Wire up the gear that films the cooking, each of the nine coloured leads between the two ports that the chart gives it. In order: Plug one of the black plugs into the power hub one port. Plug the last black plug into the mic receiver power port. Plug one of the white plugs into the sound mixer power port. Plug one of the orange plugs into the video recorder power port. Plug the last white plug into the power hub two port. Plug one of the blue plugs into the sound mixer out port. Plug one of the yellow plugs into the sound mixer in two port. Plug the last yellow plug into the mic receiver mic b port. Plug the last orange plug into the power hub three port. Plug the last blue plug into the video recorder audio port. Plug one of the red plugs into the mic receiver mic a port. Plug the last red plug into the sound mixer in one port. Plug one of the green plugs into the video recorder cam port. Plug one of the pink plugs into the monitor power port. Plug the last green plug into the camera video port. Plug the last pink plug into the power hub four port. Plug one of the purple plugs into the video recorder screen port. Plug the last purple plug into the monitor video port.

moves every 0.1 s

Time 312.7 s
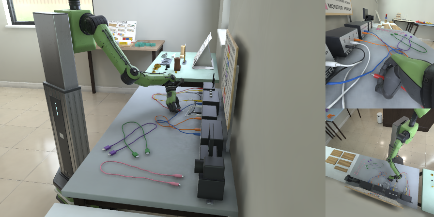C524 R525666611542589484462501407000t517536605i519557607m507544570r490540562e454605606

Rm500500497
Rt502509496i502491495m500500497r500500497
Rt502511494i502489493m500500497
R500500500t503514492i503487491m500500497r500501497
R499495501499501501500t503516491i504485490m500500497
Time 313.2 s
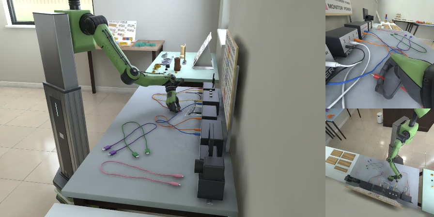C524 R525666611542589484462501407000t517536605i519557607m507544566r490541558e454605606

R497489503t502515492i503485491
R493484507498501501500t502510495i502489494m500501498r500501498
R489481510t502506497i502493496m500501498
R493475510498497499500r500501499
R498470507498492497500t502508497i502492495r499502500
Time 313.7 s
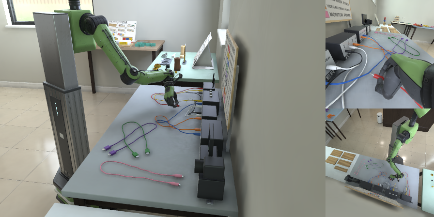C524 R522657614541589482463499407000t518536605i519557608m507545562r490542555e454604604

R501472502498484496500t502510495i502490493
R501478499497478497500t502512494i502488492m500500501r500501500
R502483498497476498500t502514493i501486491
R502487499497478498500t502513493i500487491
R502491501497483499500t502508496i502492495m500500499
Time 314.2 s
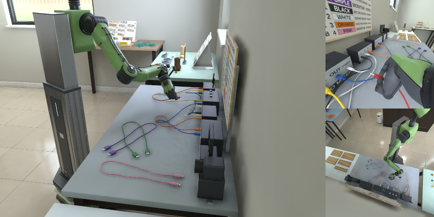C524 R523646615550586494497495400000t517536605i519556607m507545563r490544555e451598589

R502494501498489500500t502507497i501493496m500500499
R501497501499494500500
hold
R500500500
hold
hold
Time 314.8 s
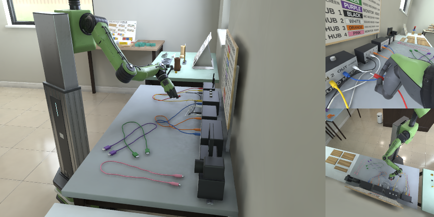C524 R524644615551586498508493401000t518536605i519557607m507545562r490544555e451595585

hold
hold
R500500499
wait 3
B504500503
B516500510
B532500517
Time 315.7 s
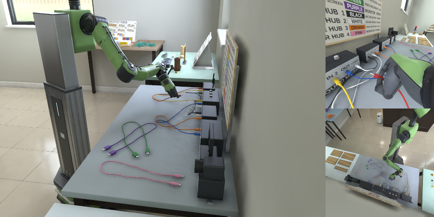C524 R525644620551586500511493401000t518536605i519557607m507545562r490544555e454595590

B545500518
B551500520
B550500521
B542499517
B527499510
